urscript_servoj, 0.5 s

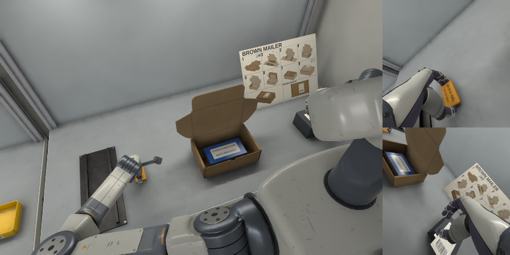R joints 36 95 -43 125 84 -45 9, 442 -358 172, 0 0 -100, 90 43 0, 31, tips 15 24 125, 24 70 125, 6 70 125, -10 41 66, -22 39 60. L joints 49 73 -73 106 44 -44 49, 527 376 16, -1 1 -100, -100 1 1, 62, tips 15 -10 124, 24 -88 126, 6 -88 125, -10 -42 56, -22 -42 51. Torso joints 671. Base. Camera -62 303 868, 65 -18 -74, -33 -94 -5
servoj([0.6305, 1.6520, -0.7538, 2.1739, 1.4627, -0.7928, 0.1493]) # right
rq_move(173) # right
set_thumb([0.015, 0.024, 0.125]) # right
set_index([0.024, 0.070, 0.125]) # right
set_middle([0.006, 0.070, 0.125]) # right
set_ring([-0.010, 0.041, 0.066]) # right
set_little([-0.022, 0.039, 0.060]) # right
servoj([0.8530, 1.2705, -1.2706, 1.8465, 0.7654, -0.7706, 0.8565]) # left
rq_move(89) # left
set_thumb([0.015, -0.010, 0.124]) # left
set_index([0.024, -0.088, 0.126]) # left
set_middle([0.006, -0.088, 0.125]) # left
set_ring([-0.010, -0.042, 0.056]) # left
set_little([-0.022, -0.042, 0.051]) # left
set_torso([0.671])
set_base([0.000, 0.000, 0.0000])

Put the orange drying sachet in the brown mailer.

rq_move(172) # right
set_index([0.024, 0.070, 0.126]) # right
set_middle([0.006, 0.069, 0.125]) # right
set_ring([-0.010, 0.041, 0.067]) # right
set_little([-0.021, 0.039, 0.060]) # right
servoj([0.9693, 1.3449, -1.1813, 1.9857, 0.9309, -0.9510, 0.7855]) # left
rq_move(129) # left
set_thumb([0.016, -0.020, 0.124]) # left
set_index([0.024, -0.081, 0.126]) # left
set_middle([0.006, -0.084, 0.125]) # left
set_ring([-0.011, -0.042, 0.057]) # left
set_little([-0.021, -0.042, 0.051]) # left
set_base([0.000, 0.000, -0.0001])
